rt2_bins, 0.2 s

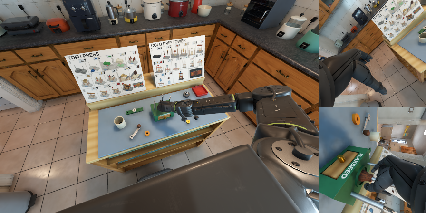R 507 -159 899, 76 -8 -64, 10 100 0, 23, tips 12 15 104, 13 64 105, 5 36 63, -8 34 55, -18 33 50. L 326 488 1186, 0 0 -100, -100 0 0, 81, tips 13 10 103, 18 -89 104, 3 -89 105, -11 -90 102, -24 -88 86. Base. Head -17 54. Camera 122 -20 1464, 56 -17 -81, -29 -96 0

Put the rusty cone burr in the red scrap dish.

0 128 128 128 128 128 128 182 128 128 128 128 128 128 128 128 128 128 128 128 128 128 128 128 128 128 128 128 128 0 128 128 128 128 128 128 128 128 128 128 128 128 128 128 128 128 128 128 128 128
